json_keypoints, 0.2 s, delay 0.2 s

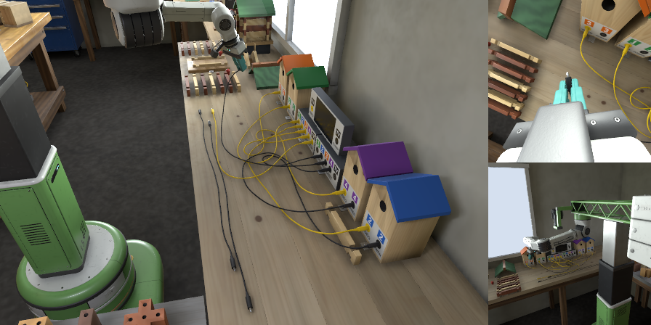R 676 424 186, 35 23 -91, 55 -83 0, 11. Base. Camera 422 -940 712, 15 79 -60, 98 -19 0
{"arm": {"points": [634.5, 396.5, 294.8, 668.0, 437.3, 186.0, 685.0, 411.7, 185.9]}, "base": [0.0, 0.0, 0.000]}

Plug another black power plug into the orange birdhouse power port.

{"arm": {"points": [706.3, 391.0, 242.4, 753.1, 413.7, 133.8, 758.5, 394.5, 133.9]}, "base": [-0.1, 0.0, 0.000]}
